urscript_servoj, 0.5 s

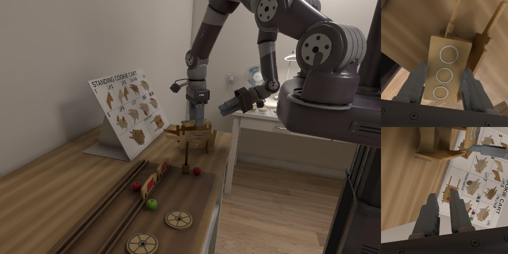R joints 42 42 44 115 -65 -69 49, 375 -220 139, 74 47 -48, 22 51 83, 20. L joints -32 61 -10 99 6 32 -111, 432 -57 129, -6 -3 -100, 68 -74 -1, 52. Torso joints 856. Base. Camera 114 819 432, 34 -88 -33, -92 -38 7
servoj([0.7395, 0.7383, 0.7751, 2.0050, -1.1393, -1.2014, 0.8607]) # right
rq_move(200) # right
servoj([-0.5546, 1.0617, -0.1724, 1.7272, 0.1108, 0.5546, -1.9404]) # left
rq_move(115) # left
set_torso([0.856])
set_base([0.000, 0.000, 0.0000])

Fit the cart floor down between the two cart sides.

servoj([0.6409, 1.0564, 0.8567, 1.7920, -1.2241, -1.5644, 0.9487]) # right
servoj([-0.5837, 1.1159, -0.1782, 1.6408, 0.1212, 0.5864, -2.0189]) # left
rq_move(123) # left
set_base([0.000, 0.000, -0.0002])
